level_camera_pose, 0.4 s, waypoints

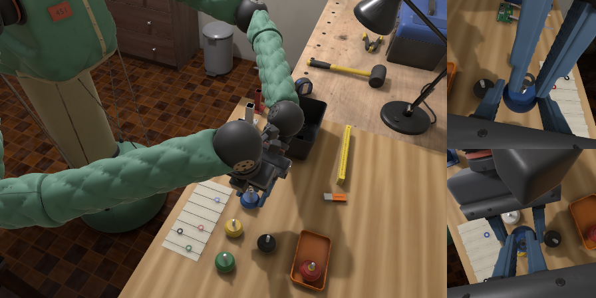R 68 609 420, 20 95 25, 86 -5 -52, 14. L 67 657 418, -40 62 -68, -86 1 52, 48. Camera 779, 0 75 66, 100 0 0
R517652355520595525586495448014 L517664354460562432414501552048

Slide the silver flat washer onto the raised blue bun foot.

R517653355520595525586495448007 L517664354460562432414501552041
